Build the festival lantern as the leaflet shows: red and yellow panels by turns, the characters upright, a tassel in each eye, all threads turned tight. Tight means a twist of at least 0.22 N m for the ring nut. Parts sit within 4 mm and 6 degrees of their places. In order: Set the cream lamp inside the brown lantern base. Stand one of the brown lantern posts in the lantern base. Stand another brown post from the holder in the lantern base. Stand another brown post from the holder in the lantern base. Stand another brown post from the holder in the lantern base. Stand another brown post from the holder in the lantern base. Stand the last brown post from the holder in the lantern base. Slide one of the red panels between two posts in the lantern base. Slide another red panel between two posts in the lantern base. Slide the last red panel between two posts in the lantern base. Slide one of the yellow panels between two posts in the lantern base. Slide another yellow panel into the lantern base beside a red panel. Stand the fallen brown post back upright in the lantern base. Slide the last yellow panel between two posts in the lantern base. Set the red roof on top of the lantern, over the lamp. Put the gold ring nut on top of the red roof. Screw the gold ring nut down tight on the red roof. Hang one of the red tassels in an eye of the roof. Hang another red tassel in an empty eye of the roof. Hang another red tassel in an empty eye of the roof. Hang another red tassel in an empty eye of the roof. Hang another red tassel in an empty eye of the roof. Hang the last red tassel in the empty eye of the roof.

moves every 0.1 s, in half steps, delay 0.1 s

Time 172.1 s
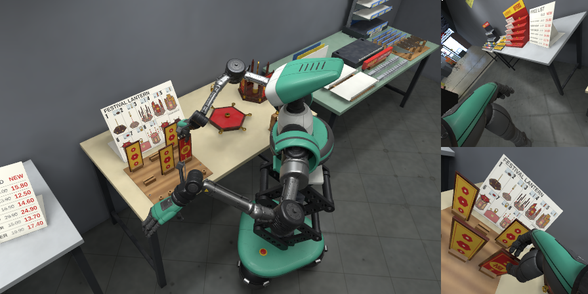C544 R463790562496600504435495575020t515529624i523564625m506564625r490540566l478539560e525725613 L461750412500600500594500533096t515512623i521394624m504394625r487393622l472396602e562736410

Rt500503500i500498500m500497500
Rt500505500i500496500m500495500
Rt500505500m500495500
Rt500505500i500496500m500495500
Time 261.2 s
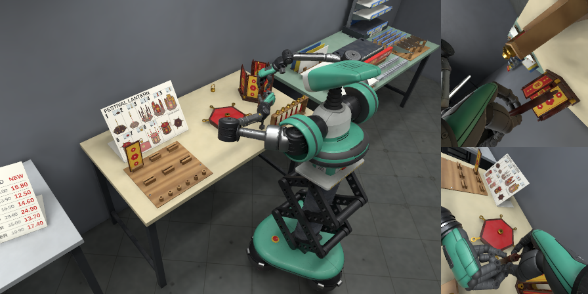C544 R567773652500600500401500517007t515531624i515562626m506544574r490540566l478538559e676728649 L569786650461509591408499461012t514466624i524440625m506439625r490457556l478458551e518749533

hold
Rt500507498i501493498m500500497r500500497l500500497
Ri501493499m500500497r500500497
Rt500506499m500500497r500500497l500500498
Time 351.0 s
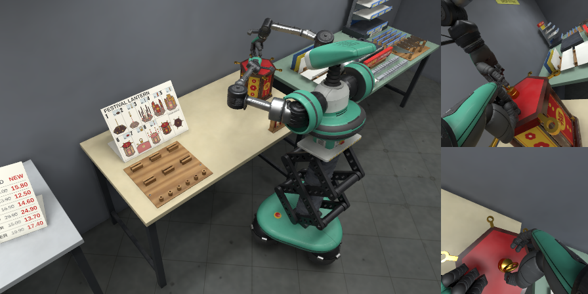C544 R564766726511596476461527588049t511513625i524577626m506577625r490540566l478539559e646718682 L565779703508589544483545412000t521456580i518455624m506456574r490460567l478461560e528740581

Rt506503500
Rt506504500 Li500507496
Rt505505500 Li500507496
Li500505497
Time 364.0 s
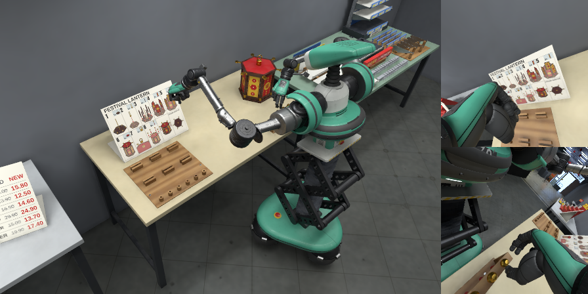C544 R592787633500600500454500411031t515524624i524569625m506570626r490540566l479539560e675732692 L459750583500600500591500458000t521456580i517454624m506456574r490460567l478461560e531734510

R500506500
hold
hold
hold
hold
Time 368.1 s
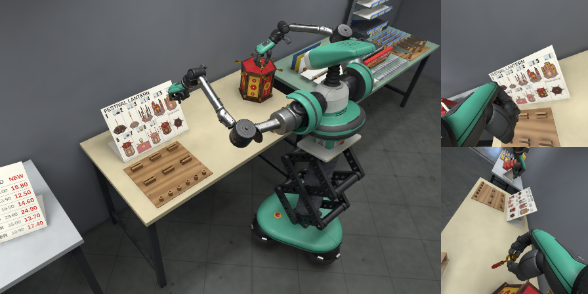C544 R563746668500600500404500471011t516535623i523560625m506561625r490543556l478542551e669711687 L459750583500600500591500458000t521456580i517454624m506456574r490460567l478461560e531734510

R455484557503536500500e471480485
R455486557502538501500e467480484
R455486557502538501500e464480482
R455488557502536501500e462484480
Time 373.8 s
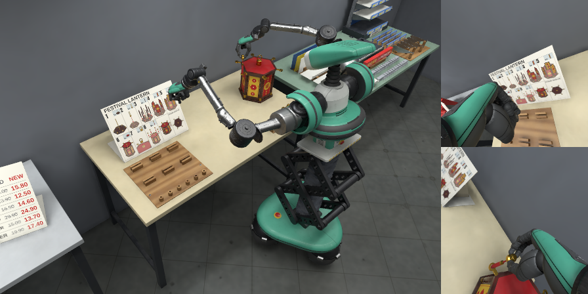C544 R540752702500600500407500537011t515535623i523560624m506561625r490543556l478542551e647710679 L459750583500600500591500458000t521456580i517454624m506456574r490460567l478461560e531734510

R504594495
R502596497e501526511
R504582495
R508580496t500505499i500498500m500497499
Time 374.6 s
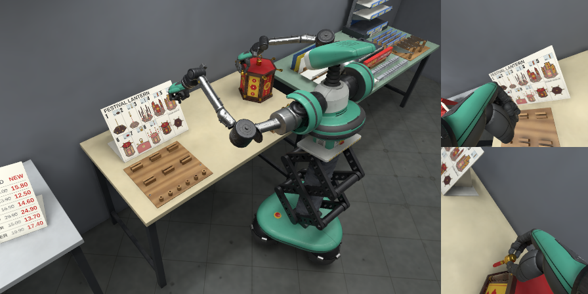C544 R541776700500600500407500537013t515533623i524560624m506561624r490543556l478542551e648717683 L460750583500600500591500458000t521456580i517454624m506456574r490460567l478461560e531734510

Rt500498500i500503500m500503500
Rt500497500i500504500m500503500
Rt500497500
Ri500501500
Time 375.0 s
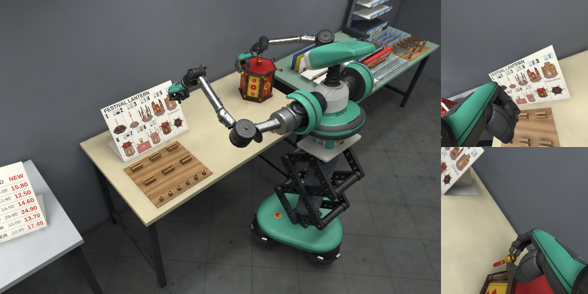C544 R541777700500600500407500537019t515530623i524564624m506565625r490543556l478542551e648717682 L459750583500600500591500458000t521456580i517454624m506456574r490460567l478461560e531734510

hold
Ri500500501m500501500r500499502l500499502
Rt500498501i500502501m500502500r500499504l501498503
R501494498t500497501i500503500m500503500r500497505l500499503
R507472495500498500500t500497501i500503500r500499506l500499505
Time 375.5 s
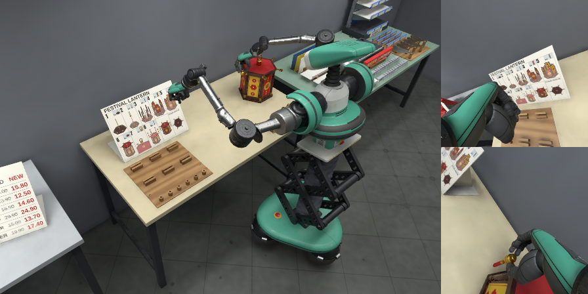C544 R541777700500600500407500537023t515528623i524566625m506567625r490542558l478541553e648717682 L459750583500600500591500458000t521456580i517454624m506456574r490460567l478461560e531734510

R513450487500492500500
R528452471500480500500r500501503l501499504
R542468457500468500500t500499500r500500502
R552484450500462500500r500500502e558498520
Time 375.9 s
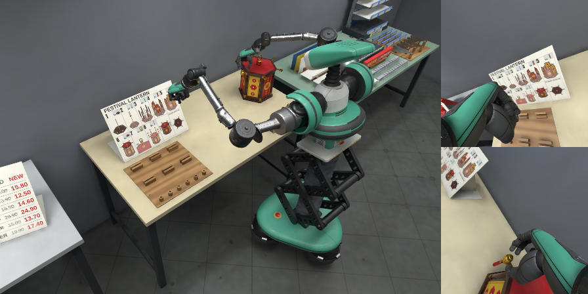C544 R544769697500600500405500531028t515525624i524569625m506569625r490541564l478539558e652715683 L459750583500600500591500458000t521456580i517454624m506456574r490460567l478461560e531734510

R555496446498462499500e558500517
R553502445498462499500e553508516
R553508445498462499500e549514516
R553510445498460499500e547518514
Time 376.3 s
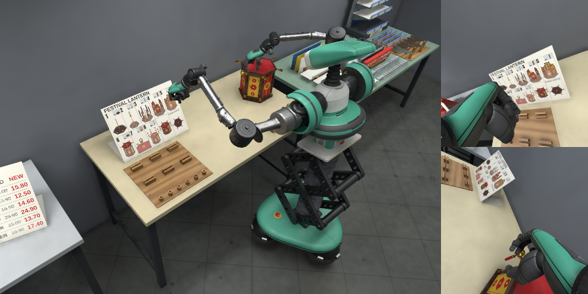C544 R555768686500600501400500504029t515525624i524569625m506569625r490540566l479539559e664715687 L460750583500600500591500458000t521456580i517454624m506456574r490460567l478461560e531734510

R553512445498460499500e544518512
R553516445498462499500e538518510
R553514445498462499500
R553514445498462499500
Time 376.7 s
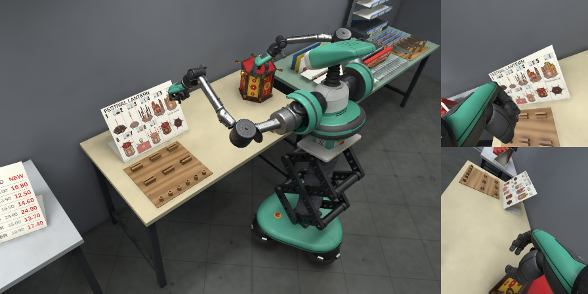C544 R566770675500600501403500476029t515525624i524569625m506569625r490540566l479539559e673718690 L459750583500600500591500458000t521456580i517454624m506456574r490460567l478461560e531734510

R553516445498462499500
R553518445498462499500
R552518447498460499500e525518504
R551518448497462500500e523516503
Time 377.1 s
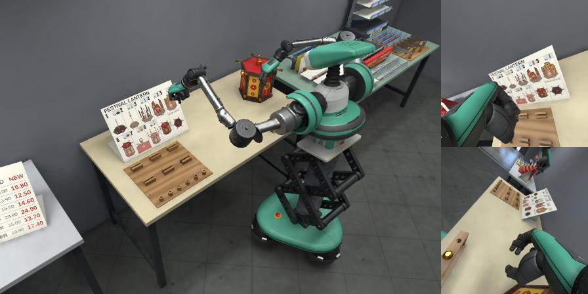C544 R577773663500600501413500450029t515525624i524569625m506569625r490540566l479539559e679723691 L459750583500600500591500458000t521456580i517454624m506456574r490460567l478461560e531734510

R552518447498462499500e519512502
R554522448498462499500
R550522450500462500500
R548530452500462500500
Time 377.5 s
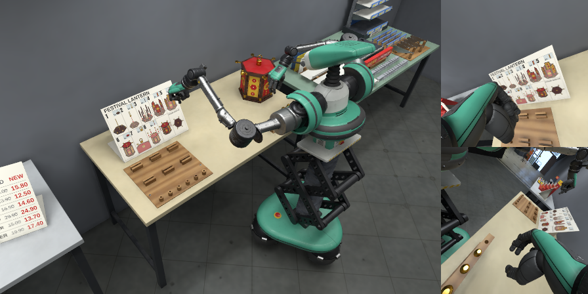C544 R587777652500600500431500428029t515525624i524569625m506569625r490540566l479539559e684726691 L459750583500600500591500458000t521456580i517454624m506456574r490460567l478461560e531735510

R544536453498464499500
R536540464498470499500e499516502
R524538476498478499500
R511528489500488500500
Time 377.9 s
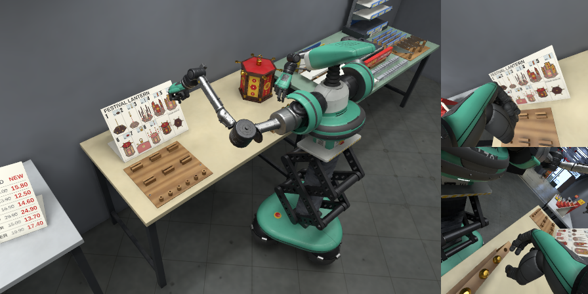C544 R596784644500600500449500414029t515525624i524569625m506569625r490540566l479539559e685730692 L459750583500600500591500458000t521456580i517454624m506456574r490460567l478461560e531734510

R505520497
hold
R500502500
hold
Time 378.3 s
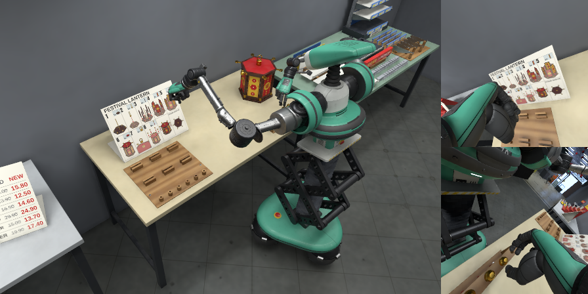C544 R598789641500600500456500410029t515525624i524569625m506569625r490540566l479539559e684732692 L459750583500600500591500458000t521456580i517454624m506456574r490460567l478461560e531734510

hold
R503518500
R504536501t500502500i500498500m501498500
R504544501t500507500i500493500m501493500
R502540501m500495501
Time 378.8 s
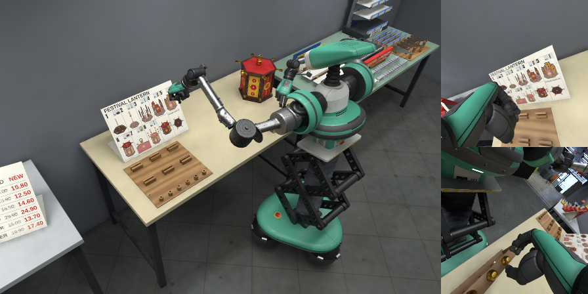C544 R598793641500600500456500410028t515525624i524568625m506569625r490540566l479539559e684734692 L459750583500600500591500458000t521456580i517454624m506456574r490460567l478461560e531734510

R500524500i500499500m500499500r500500499
R500508500t501508498i499497499m500497499r500500497l500500498
Rt501510497i499496499m500495498l501500497
Rr500500497
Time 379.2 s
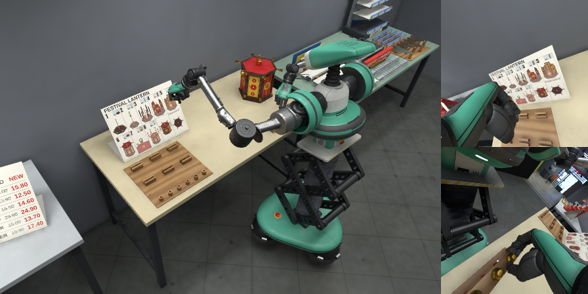C544 R599799642500600500456500410015t515533624i524563625m506564625r490540565l479539559e684736692 L459750583500600500591500458000t521456580i517454624m506456574r490460567l478461560e531734510

Ri500496499r500500497l501501497
Rm499495498r500500497
R500494500r500500497l500500498
R500468500i499496499r500500497l500500498e503482500
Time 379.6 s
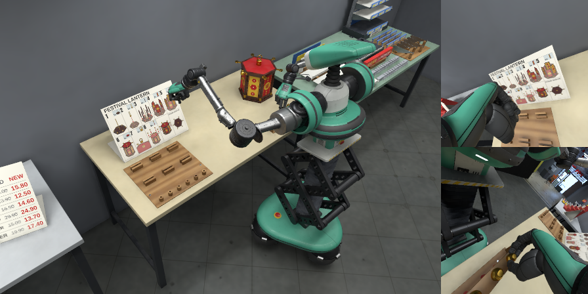C544 R599799642500600500456500410012t516536623i524562625m506563625r490540561l479540555e684736692 L459750583500600500591500458000t521456580i517454624m506456574r490460567l478461560e531734510

R500436500l500500498e504470498
R502410501r500501498l500501498e508462496
R501398498e508462496
R501392498e504464495
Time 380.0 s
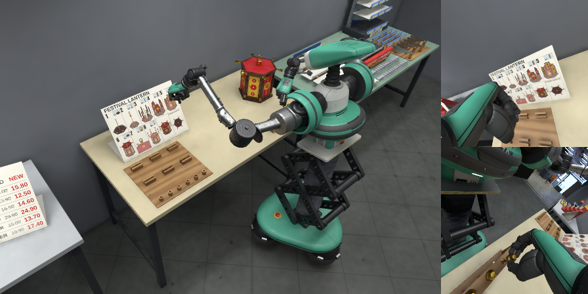C544 R598787642500600500456500410011t516535623i523561625m506562625r490541558l479540552e685731692 L459750583500600500591500458000t521456580i517454624m506456574r490460567l478461560e531734510

R498394503t500507498r499501499l500501499e501466496
R490400520500506500500e495464493
R479410540498512499500e493466492
R467428561500520497500r500501499
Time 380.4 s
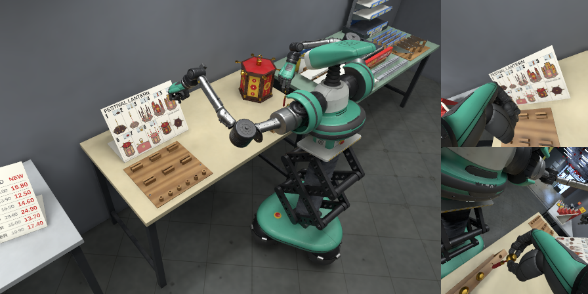C544 R598765643499600500454500411011t516535623i523561625m506562624r490542557l478541551e686723691 L459750583500600500591500458000t521456580i517454624m506456574r490460567l478461560e531734510

R457442578501524498500
R452458587500526500500
R452460590502528501500e482484496
R451464591502528501500e477478494
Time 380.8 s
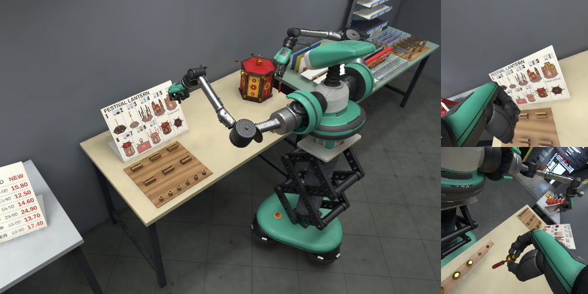C544 R590752658500600500441500420011t515535623i523561625m506562624r490542556l478542551e683720690 L459750583500600500591500458000t521456580i517454624m506456574r490460567l478461560e531734510

R451466591502528501500
R451472591500526500500
R452480590502526501500
R462496572503522500500
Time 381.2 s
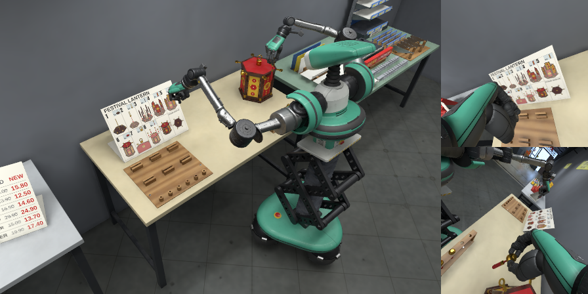C544 R580745677500600499426500433011t515535623i523561625m506562624r490542556l478542551e676716689 L459750583500600500591500458000t521456580i517454624m506456574r490460567l478461560e531734510

R474508549503514500500e477496497
R486514524502508501500
R495510506t499506499m501495499
R500508500
